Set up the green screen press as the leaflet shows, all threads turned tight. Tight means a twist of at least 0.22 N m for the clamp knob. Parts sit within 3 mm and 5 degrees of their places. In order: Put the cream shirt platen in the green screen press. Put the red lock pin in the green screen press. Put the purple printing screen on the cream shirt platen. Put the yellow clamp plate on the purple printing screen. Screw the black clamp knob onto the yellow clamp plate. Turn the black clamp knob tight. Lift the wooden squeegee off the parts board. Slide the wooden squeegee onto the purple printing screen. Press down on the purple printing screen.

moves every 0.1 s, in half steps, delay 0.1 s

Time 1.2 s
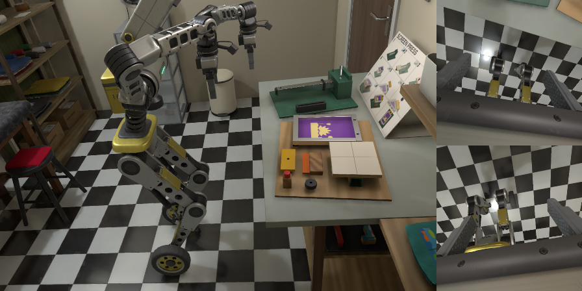C535 R475633521500600500498500400111e421581473 L511647605500600500498500400110e472610662

hold
B500500495
B500500481
B500500464
L500500497 B500500449
R497500497 L500500497 B500500440
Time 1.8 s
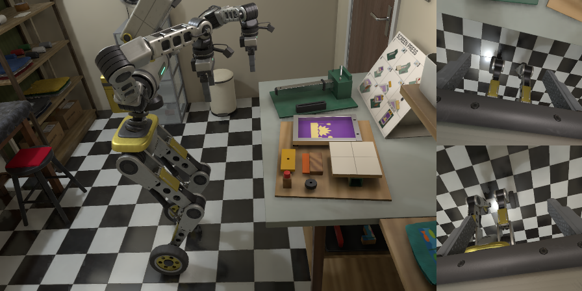C535 R470633515500600500491500400111e415581472 L513647595500600500491500400110e476610658

L500500497 B500500437
B500500441
B500500451
R501500501 B500500466
L500500503 B500500483
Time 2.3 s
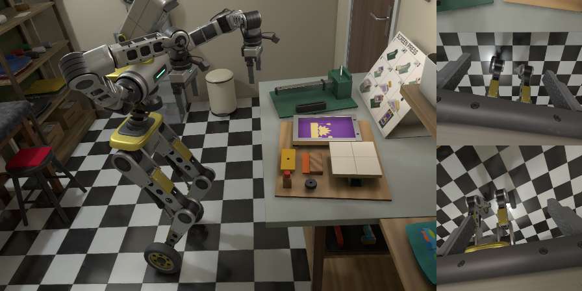C535 R454633500500600500470500405111e390581470 L513647569500600500470500405110e491610637

B503500491
R503500503 B511500485
R503500500 B522499471
B531499456
R502502496 B538498445
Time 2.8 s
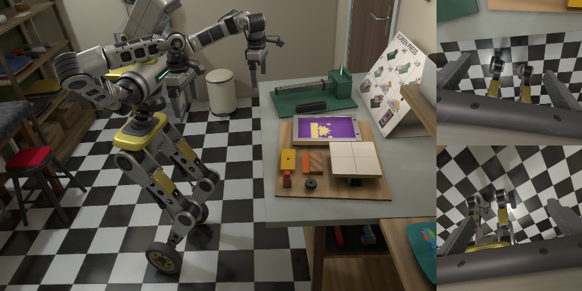C535 R453633493500600500462500408111e386581469 L518647557500600500462500408110e500610628

B544498437
R499500499 L500500497 B548497431
B549497429
B548497430
B545497434
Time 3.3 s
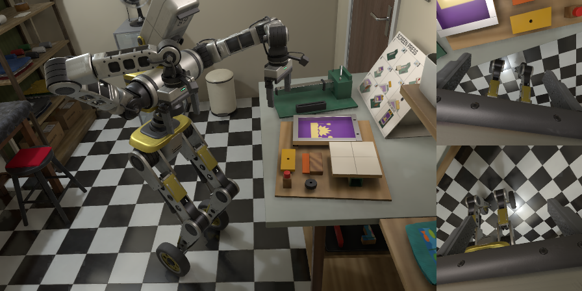C535 R452633470500600500440500420111e381581463 L531647515500600500440500420110e530610590

B541497441
B534498451
B525499463
B515500477
R500500503 L501498504 B506500491
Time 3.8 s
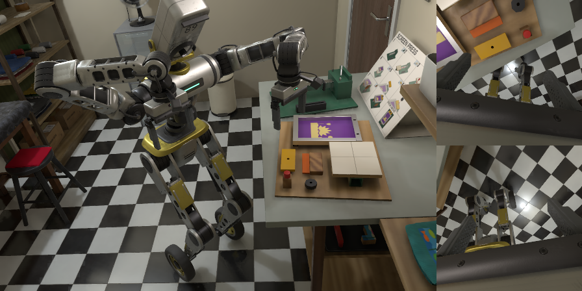C535 R447633452500600500426500433111e376581459 L533647482500600500426500433110e548610552

R501500501
hold
hold
hold
L504504499503502492500
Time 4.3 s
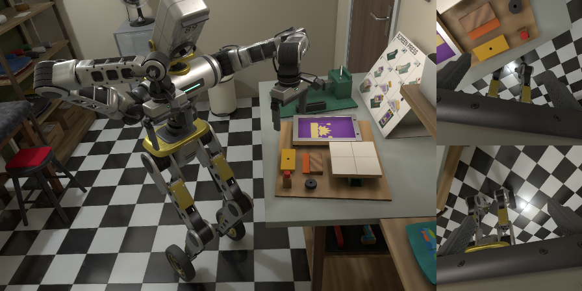C535 R447633452500600500425500434111e376581459 L533647481500600500425500434110e549610549

L511510498506506483467e489486488
L520520495509510478500e486486485
L529530493511512474500e487494480
L534538490513512469500e483492475
L536542489514512468500e480488472
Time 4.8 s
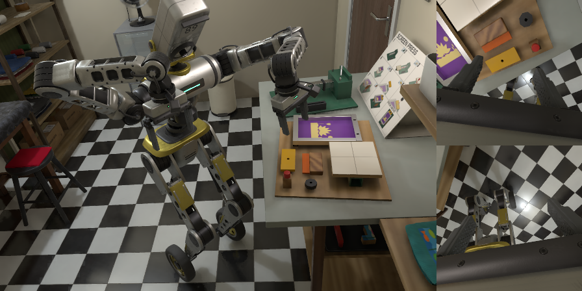C535 R447633452500600500425500434111e376581459 L539653480519598507422520440077e547608546

L537542487515512470500e480496469
L540546488515512472500
L540548488517512471500
L540546488515512470500
L539544486517510471500
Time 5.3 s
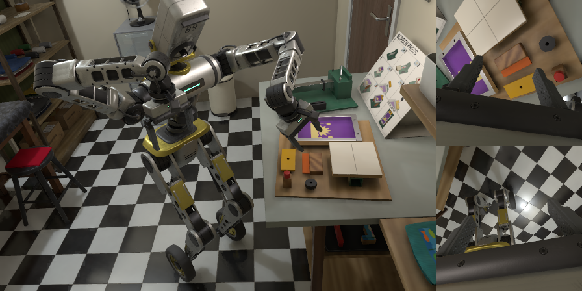C535 R447633452500600500425500434111e376581459 L549665476548586518426550455077e541608537

L539542486518510472500
L536540486520510471500
L533538489518510470500
L529532490518508472500
L524524491518506475500
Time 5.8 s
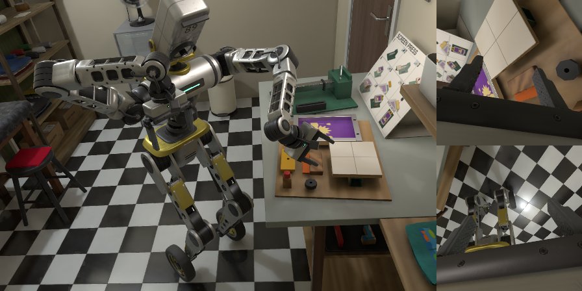C535 R447633452500600500425500434111e376581459 L560676473571565526440575473077e535616526

L516514494514506479500
L507506499509504486500
L503500500
hold
hold
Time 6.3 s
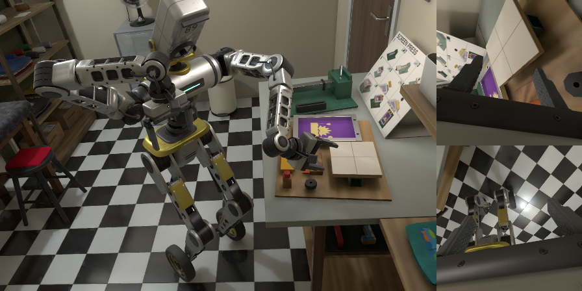C535 R447633452500600500425500434111e376581459 L563679472580553529450585482077e530621521

hold
L511522506
L522542509
L532546514500502500500
L535540514
L536534513
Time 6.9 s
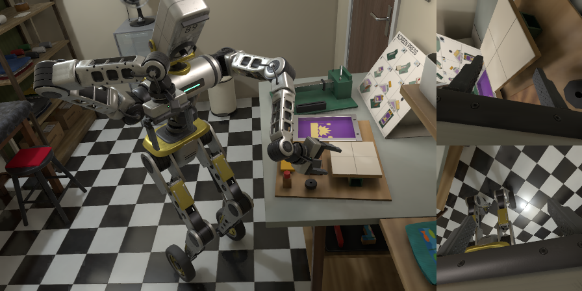C535 R447633452500600500425500434111e376581459 L567686474580553529450585482077e532625522

L536526513
L531520510
L525516510
L514510506
L504504502
